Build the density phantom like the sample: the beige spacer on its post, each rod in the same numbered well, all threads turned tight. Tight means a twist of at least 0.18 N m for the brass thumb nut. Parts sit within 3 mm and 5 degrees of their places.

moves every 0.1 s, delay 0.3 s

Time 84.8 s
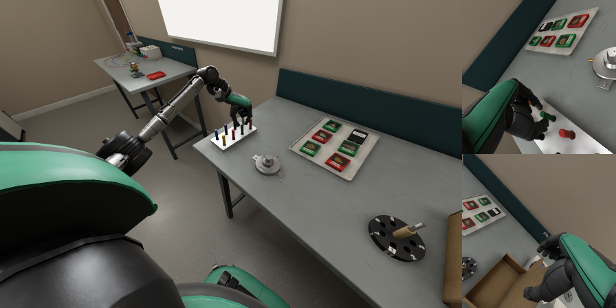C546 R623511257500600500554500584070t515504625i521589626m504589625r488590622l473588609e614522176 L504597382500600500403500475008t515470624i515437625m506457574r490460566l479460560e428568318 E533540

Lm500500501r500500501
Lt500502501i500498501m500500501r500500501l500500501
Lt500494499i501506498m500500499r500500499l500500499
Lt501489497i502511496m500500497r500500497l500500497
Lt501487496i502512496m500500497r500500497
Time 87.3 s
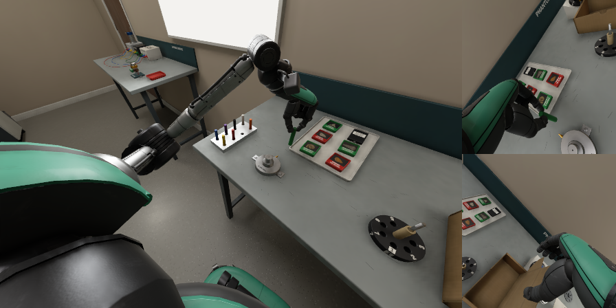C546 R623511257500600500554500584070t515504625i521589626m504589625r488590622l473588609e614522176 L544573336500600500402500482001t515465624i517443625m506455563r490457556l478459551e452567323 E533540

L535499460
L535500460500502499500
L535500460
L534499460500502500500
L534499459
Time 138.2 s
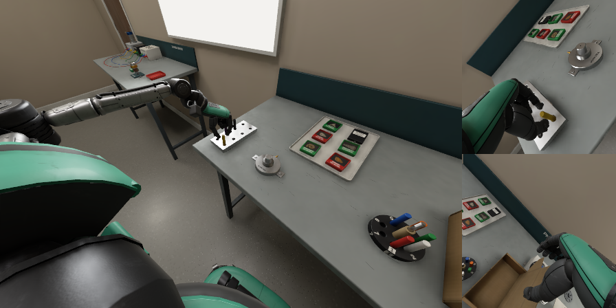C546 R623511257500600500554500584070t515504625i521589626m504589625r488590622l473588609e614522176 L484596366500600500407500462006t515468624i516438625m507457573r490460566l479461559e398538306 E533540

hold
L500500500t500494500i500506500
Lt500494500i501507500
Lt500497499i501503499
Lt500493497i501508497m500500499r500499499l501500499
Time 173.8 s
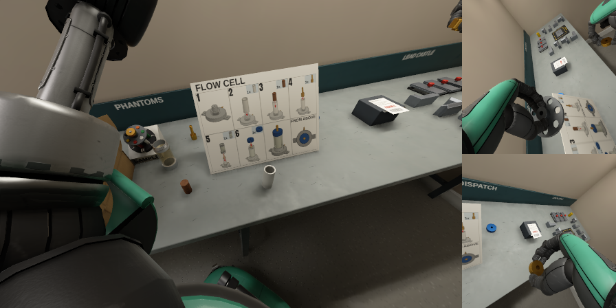C546 R588514328499600500561500579022t514528624i524565625m507565625r490543555l478542550e599505236 L532491370500600500411500455017t515470624i524437625m506438625r490457556l478458551e462497318 E533540

B455523527
B452525529
R499499499 B452524530
B455522528
B461519524
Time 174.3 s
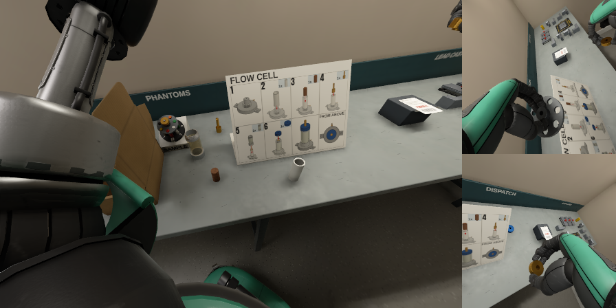C546 R588513328499600500561500579022t514528624i524565625m507565625r490543555l478542550e600505237 L531491370500600500411500455017t515470624i524437625m506438625r490457556l478458551e464497319 E533540

B470516519
Rt502516495 B480510513
B491505506
B497503503
B498507503
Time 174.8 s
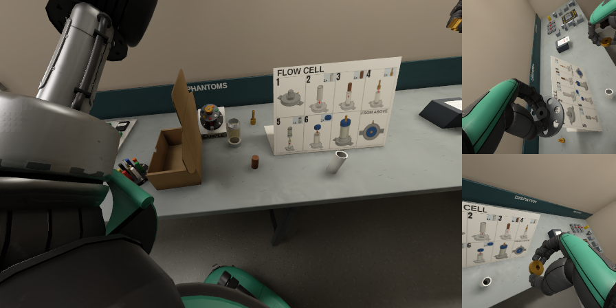C546 R588513328500600501561500579022t515528624i524565625m507565625r490543555l478542550e602505237 L531490371501600500411501455017t515470624i524437625m506438625r490457556l478458551e465497320 E533540

B495512506
B491518510
B488523514
R494497499500500499500 B486528516
B484532518
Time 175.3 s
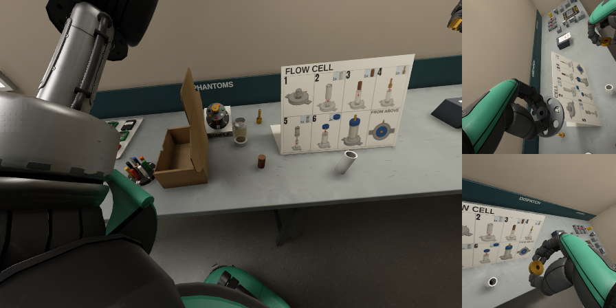C546 R588514328499600500561501579022t515528624i524565625m507565625r490543555l478542550e598505236 L532491370500600500411500455017t515470624i524437625m506438625r490457556l478458551e462497319 E533540

B483535520
B481538522
B479541523
B478544525
Rt503516496 B477547527
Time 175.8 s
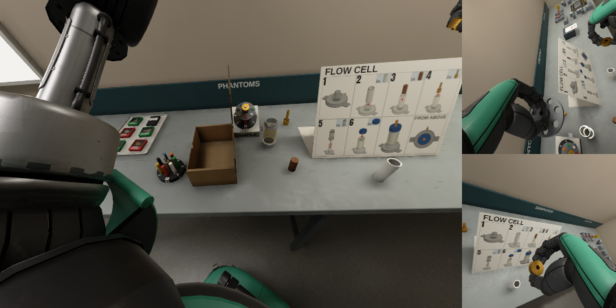C546 R588514328499600500561500579022t515528624i524565625m507565625r490543555l478542550e602505235 L532491371500600500411500455017t515470624i524437625m506438625r490457556l478458551e466497319 E533540

B476548528
B475548528
B476548528
B476548527
B476548527
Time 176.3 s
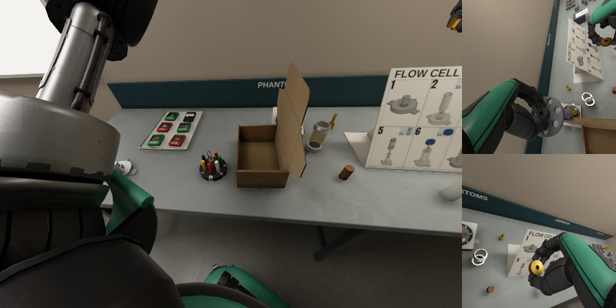C546 R588514328500600500561500579022t516528624i524565625m507565625r490543555l478542550e600505236 L532491371500600500411500455017t515470624i524437625m506438625r490457556l478458551e463497318 E533540

B477546526
B478543525
B480541524
B481538522
Rt500516495 B483534519
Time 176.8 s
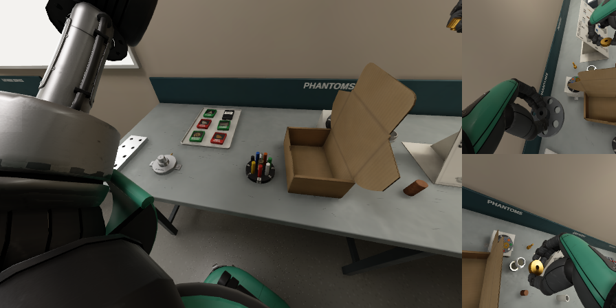C546 R588513328500600500561500579022t516528624i524565625m507565625r490543555l478542550e600505236 L531491371501600500411500455017t515470624i524437625m506438625r490457556l478458551e464497319 E533540

B485530517
B488526515
B490521512
B492516509
B495511506
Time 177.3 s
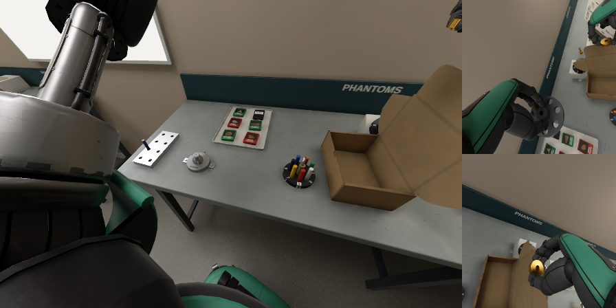C546 R588513328500600500561500579022t516528624i524565625m507565625r490543555l478542550e600505237 L532491370501600500411500455017t515470624i524437625m506438625r490457556l478458551e464497319 E533540

B497505503
hold
hold
hold
hold
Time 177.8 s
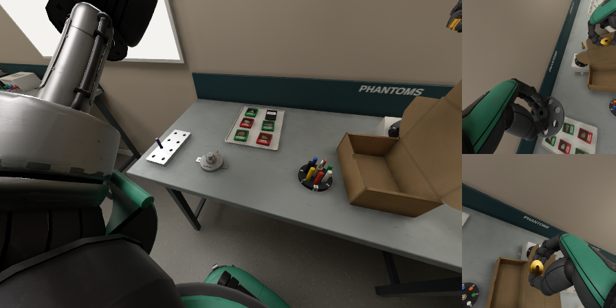C546 R588514328500600500561500579022t516528624i524565625m507565625r490543555l478542550e600505237 L532491371500600500411500455017t515470624i524437625m506438625r490457556l478458551e463497319 E533540

hold
Lt503484495i498510497m500507497
hold
hold
L503509495500502500500
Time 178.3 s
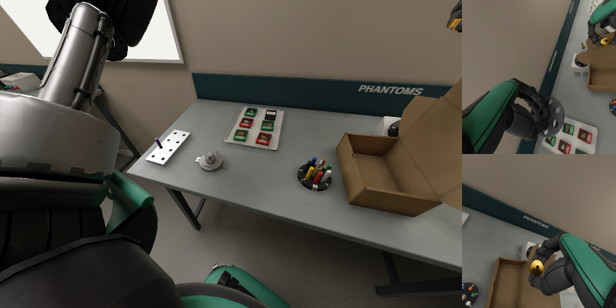C546 R588514328500600500561500579022t516528624i524565625m507565625r490543555l478542550e600505237 L532491370500600500411500455017t516470624i524437625m506438625r490457556l478458551e463497319 E533540

L506520490500504500500
L509532485500506500500
L512540480500507500500
L514545477500508500500
L515545477500509500500e483526509
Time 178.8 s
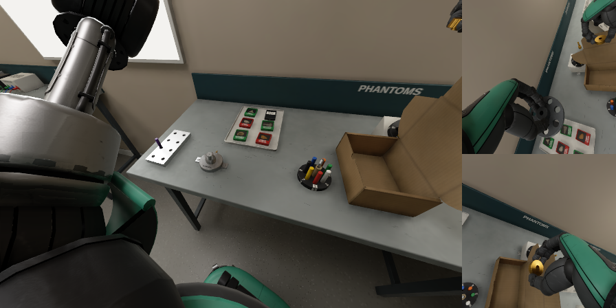C546 R588514328500600500561500579022t516528624i524565625m507565625r490543555l478542550e600505237 L534499367500600500409500460017t516470624i524437625m506438625r490457556l478458551e458504323 E533540

L515545477499509500500
L515546477499508500500
L515545477500508500500
L514545477500509500500
L515545477499509500500e497520503
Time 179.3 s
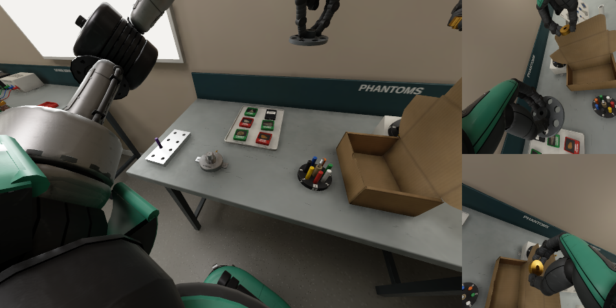C546 R588513328500600500561500579022t516528624i524565625m507565625r490543555l478542550e599505237 L542524354500600500403500474017t516470624i524437625m506438625r490457556l478458551e450518328 E533540

L515546477499509500500e497518502
L515546477500508500500
L515546478500508500500
L515545478500509500500
L515545477500509499500
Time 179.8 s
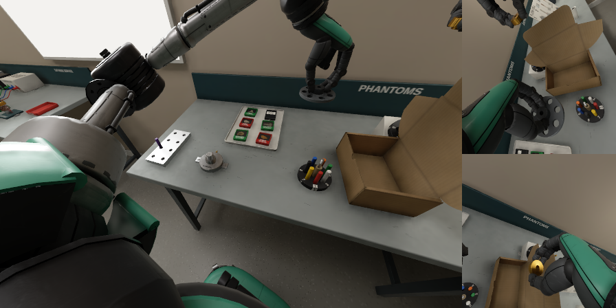C546 R588513328500600500561500579022t516528624i524565625m507565625r490543555l478542550e599505237 L551550341500600500400500491017t516470624i524437625m506438625r490457556l478458551e449529330 E533540

L514545477500508499500t501484495
L513543479500508500500e508516499
L510534484500508500500e507512499
L507524490500506500500e505510499
L503513495500503500500e503507499
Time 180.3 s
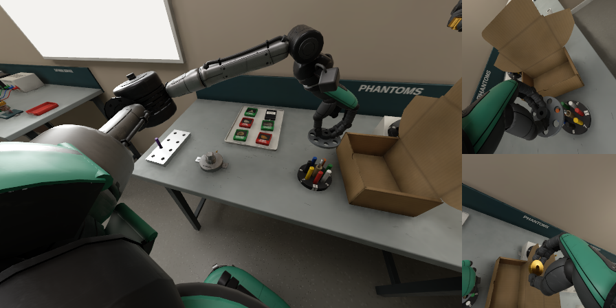C546 R588513328500600500561500579022t516528624i524565625m507565625r490543555l478542550e599505237 L558575329500600500400500507017t515470624i524437625m506438625r490457556l478458551e452540330 E533540

Le500501500
hold
hold
L499503498499501499500
L498509496498502498500
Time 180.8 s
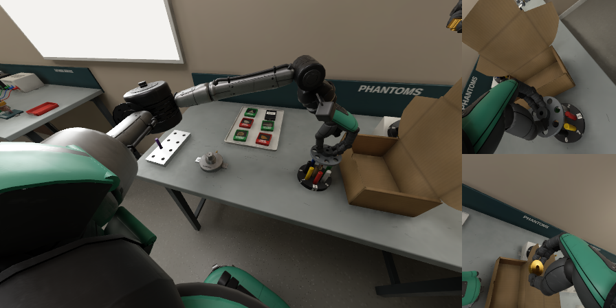C546 R588513328500600500561500579022t516528624i524565625m507565625r490543555l478542550e600505237 L560581326500600500401500513017t515470624i524437625m506438625r490457556l478458551e454543330 E533540

Rt499516496i499492498m500492497 L498511497
L500511499
L500513500
L500515500
L500514500
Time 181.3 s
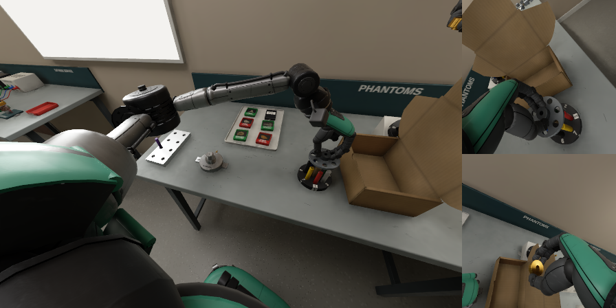C546 R588513328500600500561500579022t514528624i524564625m507565625r490543555l478542550e600505237 L560587325502600499401502514017t515470624i524437625m506438625r490457556l478458551e452546330 E533540

Rt502517495m499492497 L500511500
hold
L500501499
hold
hold
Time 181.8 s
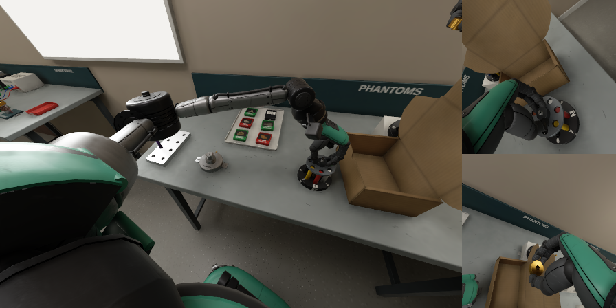C546 R588513328500600500561500579022t515528624i524564625m506565625r490543555l478542550e599505237 L560592325501600499401502514017t515470624i524437625m506438625r490457556l478458551e452548329 E533540

L500501500500497500500
L500503500500495500500t501488496i498508497m500505498
L499503500500496500500t500496499i499503499m500502499
Lt500501500i500499500m500499500
L500500500t500501500i500498500
Lt500501500i500498500m500498500
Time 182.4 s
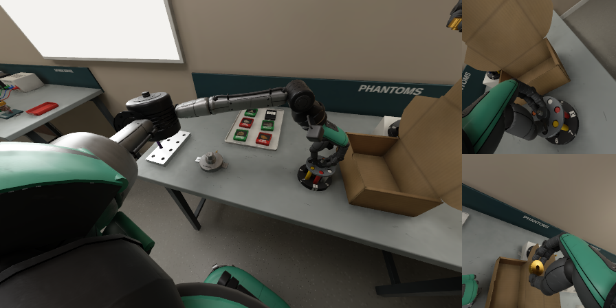C546 R588513328500600500561500579022t515528624i524565625m506565625r490543555l478542550e599505237 L560593325502600499401502510017t515470624i524437625m506438625r490457556l478458551e452549329 E533540

Lt500502500i500498500m500497500
Lt500504500i500495500m500494500r500501501l500501501
Li500496500r500501502l500500503
Lr500502506l500501504
Lr500501504l501502506
